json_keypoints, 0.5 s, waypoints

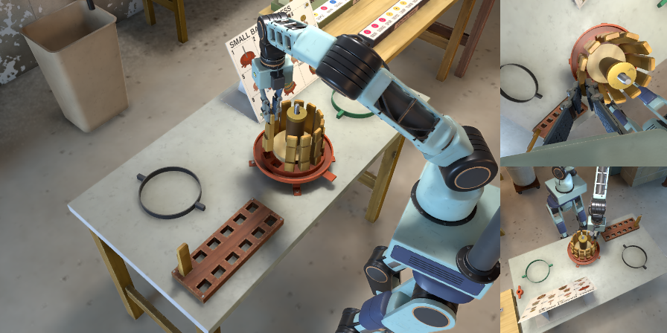R 536 -81 236, 0 0 -100, -66 -75 0, 11. Base. Camera 77 817 1176, 33 -56 -76, -87 -50 -1
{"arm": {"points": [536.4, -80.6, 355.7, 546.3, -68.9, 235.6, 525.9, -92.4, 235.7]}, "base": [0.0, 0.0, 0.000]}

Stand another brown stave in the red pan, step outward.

{"arm": {"points": [534.6, -81.3, 343.7, 541.0, -74.0, 223.6, 527.7, -89.3, 223.7]}, "base": [-0.1, 0.1, 0.000]}
